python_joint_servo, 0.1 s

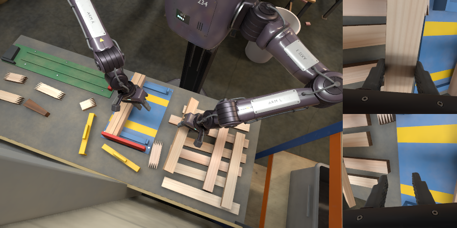R joints 99 28 -113 98 -49 20 -34, 457 3 158, -13 41 -90, 27 -86 -43, 38. L joints 92 70 -112 118 -51 3 -30, 416 200 123, 10 -39 -91, 22 -89 41, 44. Torso joints 798. Base. Camera 699 261 933, -35 -17 -92, -57 82 6
right.servo_j([1.723, 0.484, -1.975, 1.705, -0.850, 0.353, -0.588])
right.gripper.move(0.038)
left.servo_j([1.612, 1.224, -1.959, 2.068, -0.888, 0.051, -0.528])
left.gripper.move(0.044)
torso.move(0.798)
base.move(0.000, 0.000, 0.000)

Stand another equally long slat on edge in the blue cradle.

right.servo_j([1.617, 0.485, -1.915, 1.647, -0.732, 0.420, -0.617])
left.servo_j([1.495, 1.245, -1.933, 2.141, -0.651, 0.028, -0.492])
left.gripper.move(0.035)
